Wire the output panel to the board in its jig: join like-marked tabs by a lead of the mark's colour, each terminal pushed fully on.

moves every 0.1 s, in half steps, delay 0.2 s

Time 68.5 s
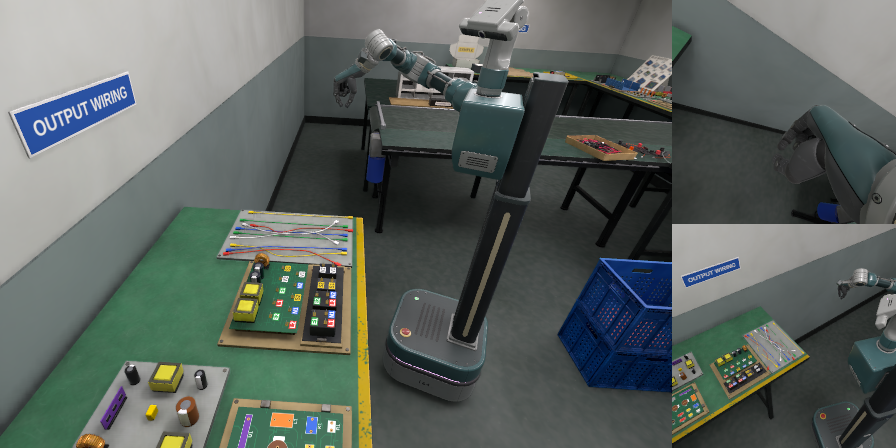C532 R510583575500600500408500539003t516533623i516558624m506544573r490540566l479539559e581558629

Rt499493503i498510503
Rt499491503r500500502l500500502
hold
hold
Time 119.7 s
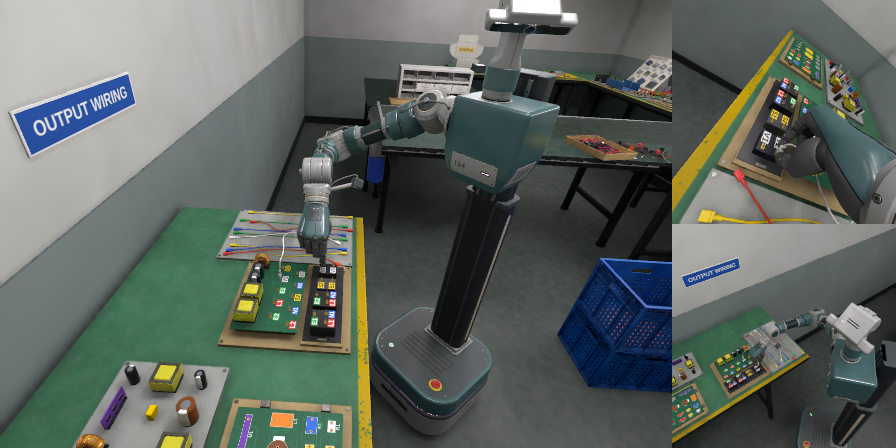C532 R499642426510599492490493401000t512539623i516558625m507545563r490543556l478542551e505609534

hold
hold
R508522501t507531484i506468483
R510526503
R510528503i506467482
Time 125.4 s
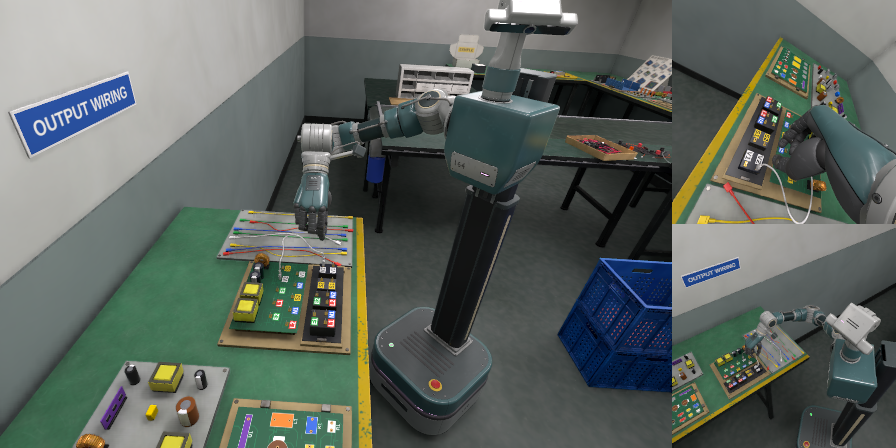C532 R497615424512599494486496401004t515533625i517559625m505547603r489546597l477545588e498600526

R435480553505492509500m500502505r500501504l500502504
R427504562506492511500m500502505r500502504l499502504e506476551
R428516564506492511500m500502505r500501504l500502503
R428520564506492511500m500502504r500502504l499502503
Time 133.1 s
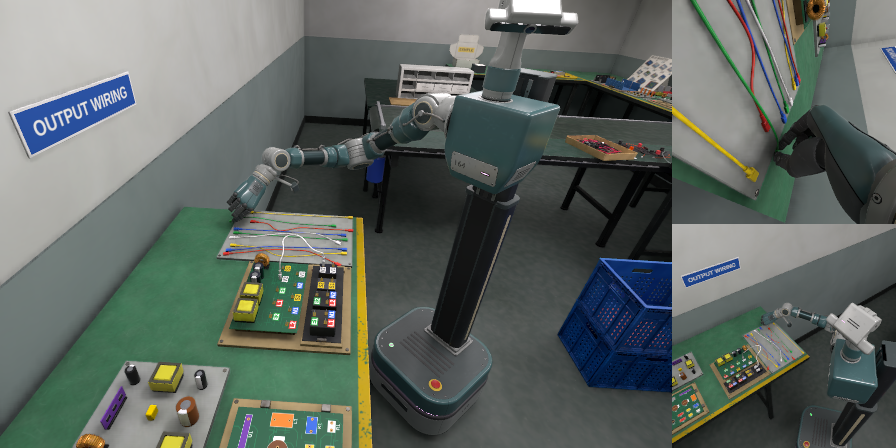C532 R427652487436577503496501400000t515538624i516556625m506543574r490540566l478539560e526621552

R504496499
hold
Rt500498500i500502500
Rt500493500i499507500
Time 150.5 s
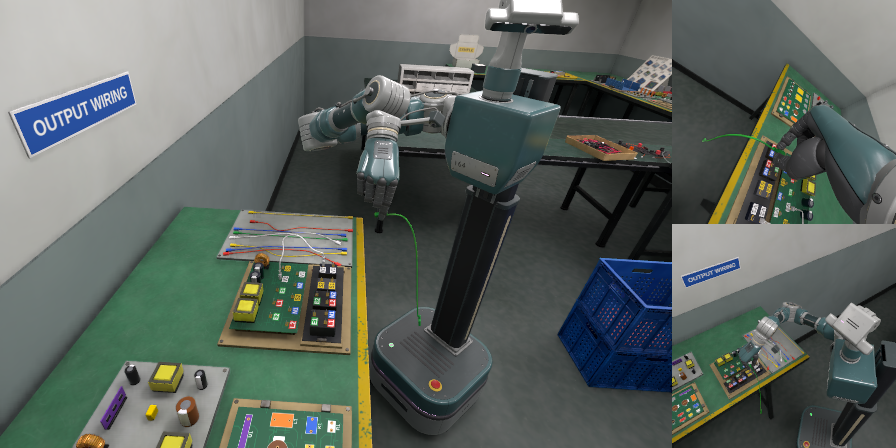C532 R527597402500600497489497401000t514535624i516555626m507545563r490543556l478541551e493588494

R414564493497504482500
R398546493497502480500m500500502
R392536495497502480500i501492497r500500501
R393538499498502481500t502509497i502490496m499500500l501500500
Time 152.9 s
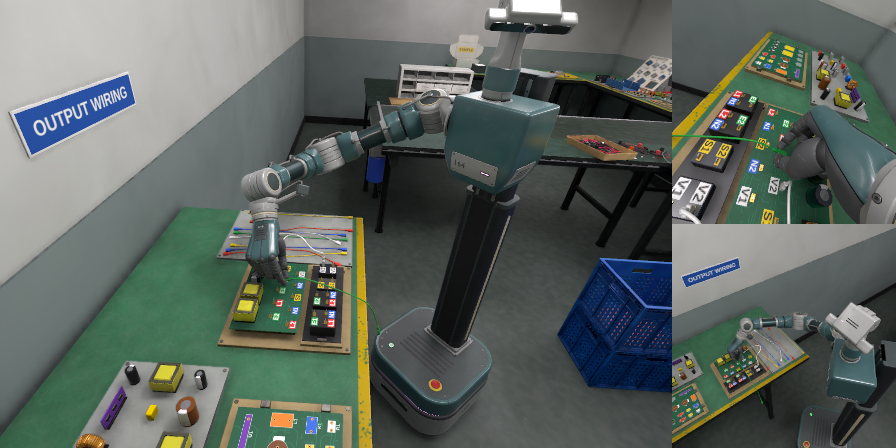C532 R477640405534594491484496401000t514535624i516556626m507545565r490543557l478541552e498605506

hold
hold
R497502500500500490500
R494508499500500480500
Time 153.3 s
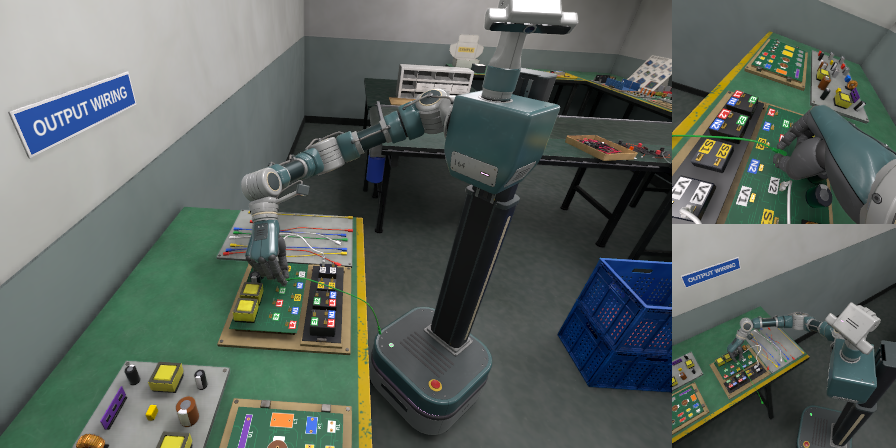C532 R477640405534594491484496401000t514535624i516556626m507545565r490543557l478541552e498605506

R493512498498500478500
R494512499499500483500
R497508500500500490500
hold
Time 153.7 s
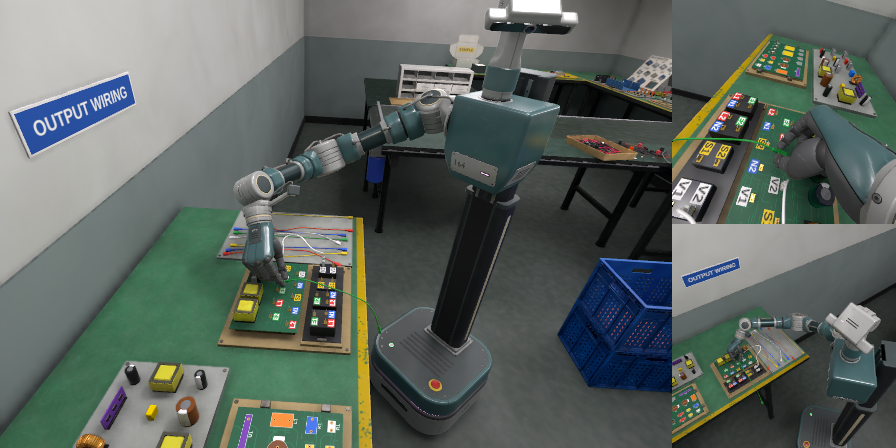C532 R476642404545589490483498401000t514535624i516556626m507545565r490543557l478541552e499607502

hold
hold
R500502500
R497506500
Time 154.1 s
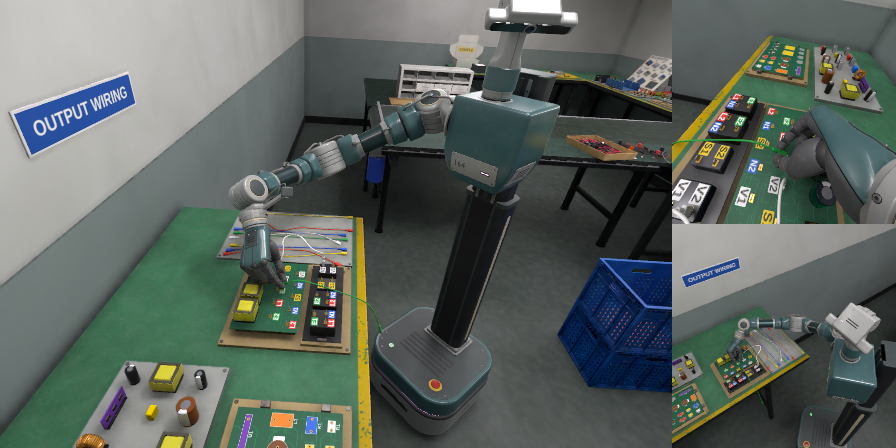C532 R475642404548587490483498401000t514535624i516556626m507545565r490543557l478541552e499607502

R497506500
R497502500
R498498501501500507500t501508498i501491497l501500501
R500496500501500514500t502509498i502490497m500500499l501500500
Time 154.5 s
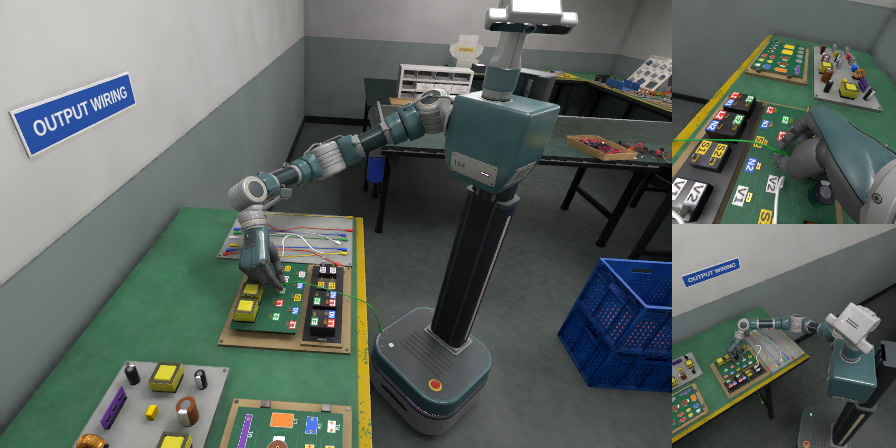C532 R474643404548587490483498401000t514535624i516556626m507545565r490543557l478541552e499607501

R501494502501500517500t501508498i501492497r500500499
R501494502502500519500t501507498i501493498r500499500
R500496500502500519500m500500501e493490513
R500496500501500517500r500500501l500500501
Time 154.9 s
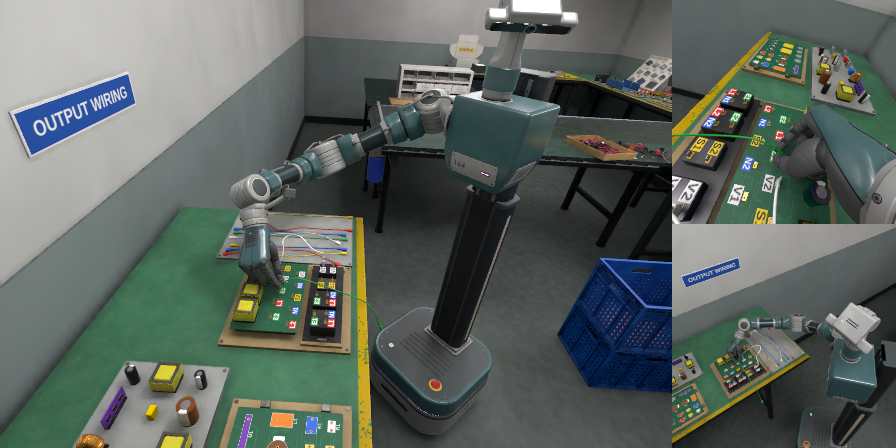C532 R473643405539592491484497401000t515535625i516556626m507545564r490543557l479541552e499606503

R498496501501500517500
R500496500502500519500
R500498500502500519500
R500500500501500517500
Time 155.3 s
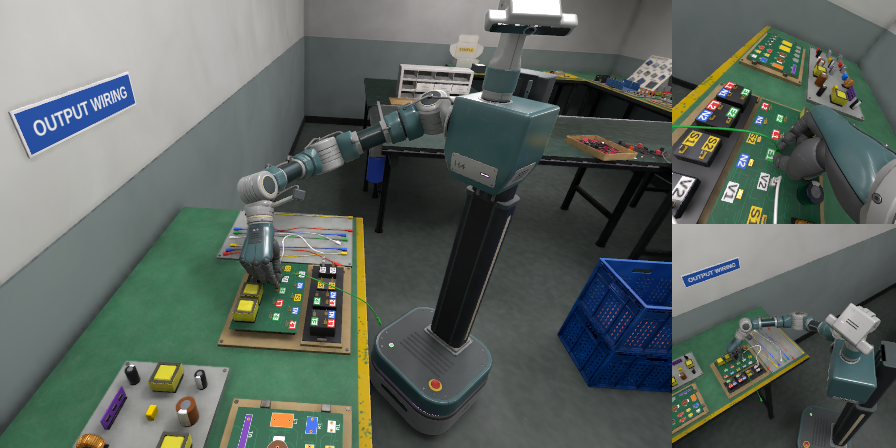C532 R472643405526596492484496401000t515535624i516556626m507545565r490542558l478541553e498604506

R503502500500500510500
hold
hold
hold
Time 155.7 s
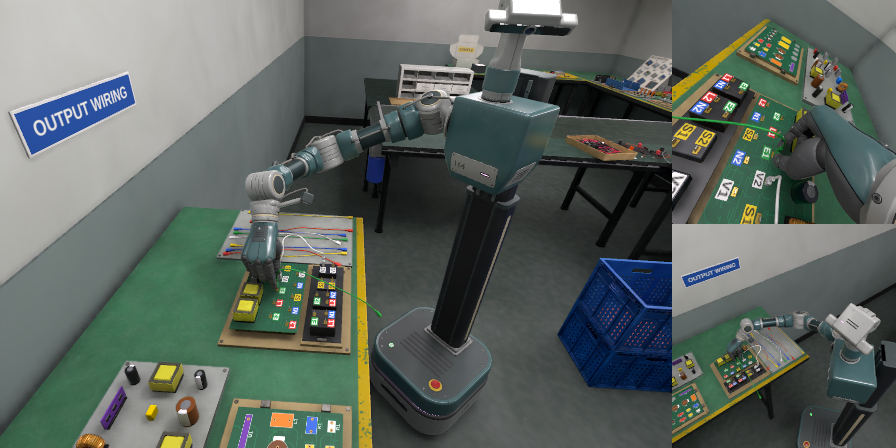C532 R472643405517598492484495401000t515535624i516556626m507545565r490542558l478541553e497604507

hold
R504502499t500507498i501492497
R506506501t500511497i502488496
R506508501t501517494i503483493r500500499
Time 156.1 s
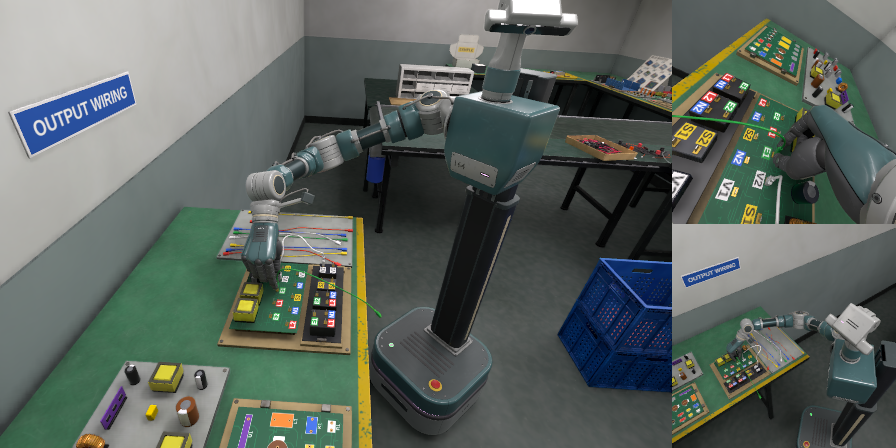C532 R472643405517598492484495401000t515535624i516556626m507545565r490542558l478541553e497604507

R503510500t502520492i504480491m500500499l500500499
Rt503522492i504478490m500500498r500501498
Rt504524490i505476488l500501498
Ri505476489m500500498
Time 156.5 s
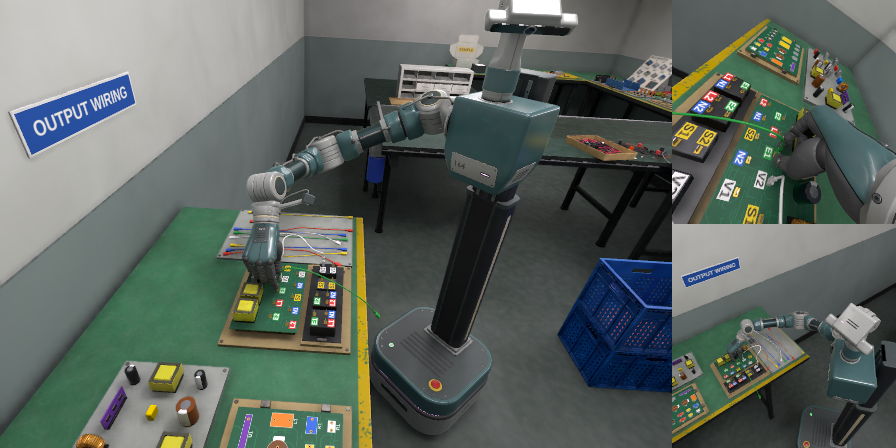C532 R472644405517598492484495401000t514536624i516555626m507545565r490542558l478541552e498605507

hold
hold
hold
hold
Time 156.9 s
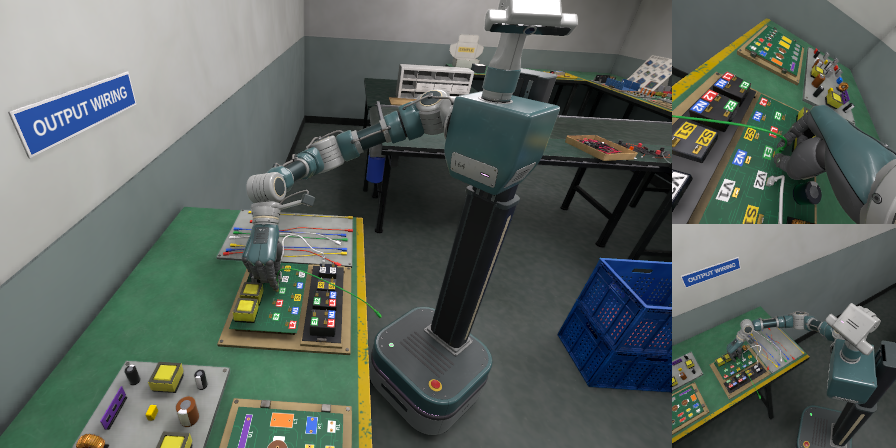C532 R472644405517598492484495401000t513536624i516555626m507545563r490543556l478542551e498605507

R507504499
R509506498t505526489i506473486
R507508499t505527489
R506512501t505527488
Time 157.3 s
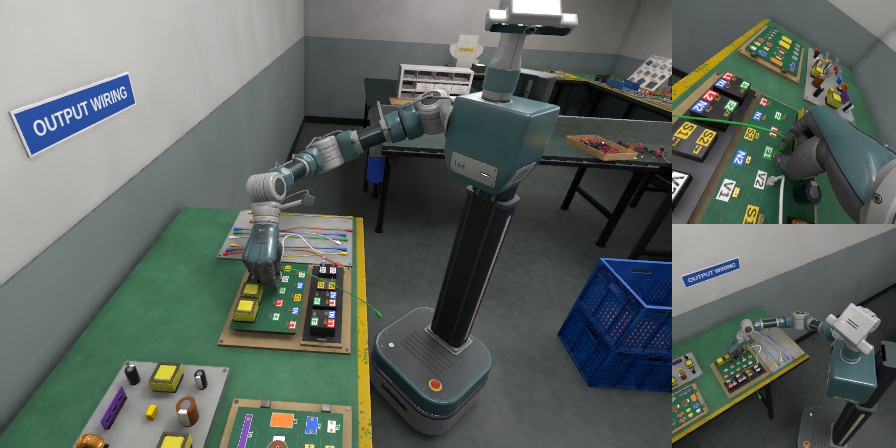C532 R472644405517598492484495401000t513536624i516555626m507545563r490543556l478542551e498605507

R506516501
R507520502
hold
hold
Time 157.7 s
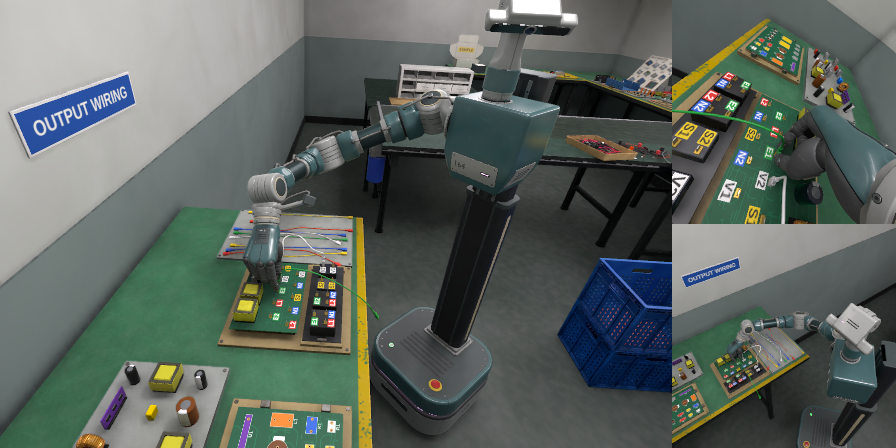C532 R472644404517598492484494401000t513536624i516555625m507545563r490543556l478542551e498605508

R506516501
hold
hold
hold
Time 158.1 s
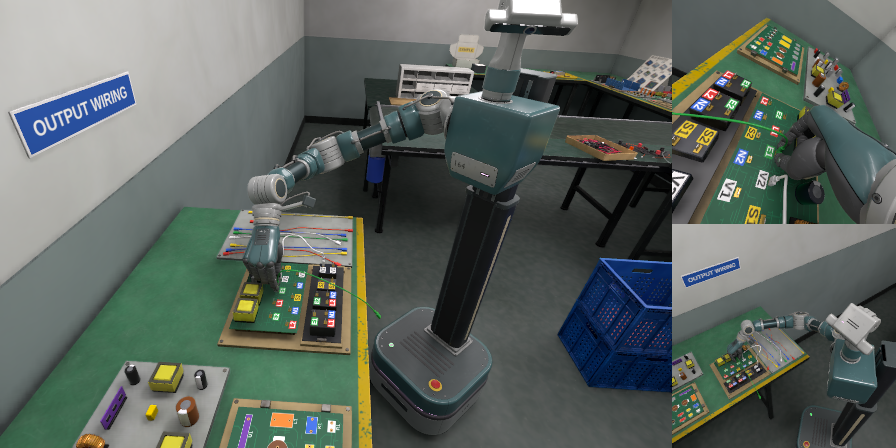C532 R472645405517598492484494401000t513536624i516555625m507545563r490543556l478542551e498605507

hold
R508514501
R510516503t508532485i507468482
R508518504t506533484i507466481
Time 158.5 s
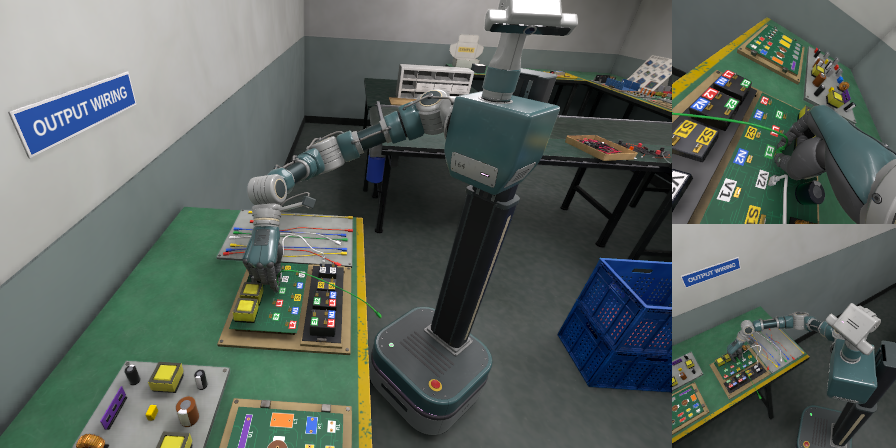C532 R472645405517598492484494401000t513537624i516555625m507545563r490543556l478542551e498605507

R507520502i507466480
hold
Rt507533484
hold
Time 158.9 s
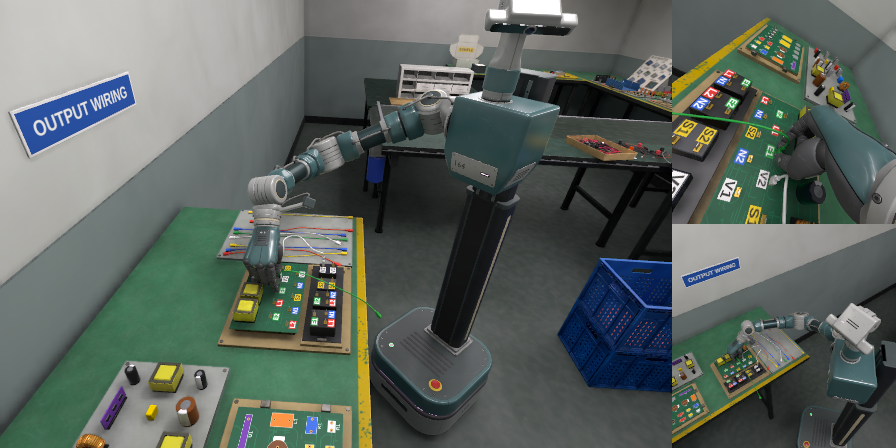C532 R472646405516598491484494401000t512537623i517555626m507545563r490543556l478542551e498606508

hold
hold
hold
R506506501
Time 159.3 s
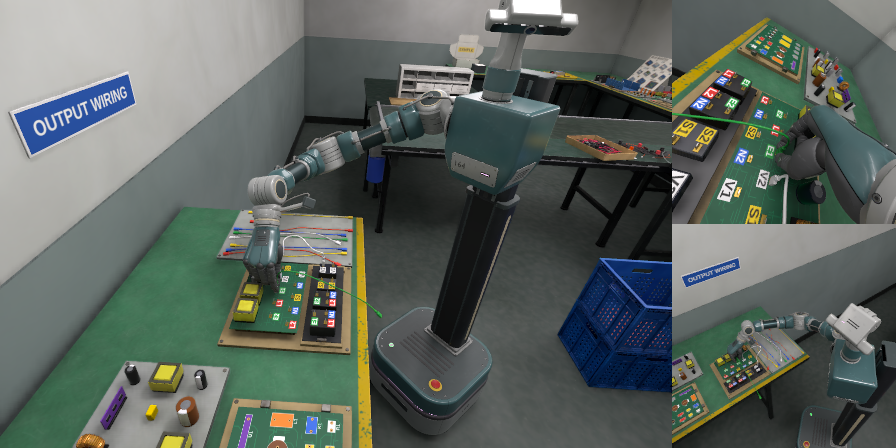C532 R472646405516598491484494401000t512537623i517555626m507545563r490543556l478542551e498606508

R503494500t506525489i505474487m500500502r500499501l500499501
R503492500t504509497i501491496m500500505r500498506l501498505
Rt503498501i499504500m500497508r500499506l501497506
Rt502497501i499505500m499499508r500499504l501498506
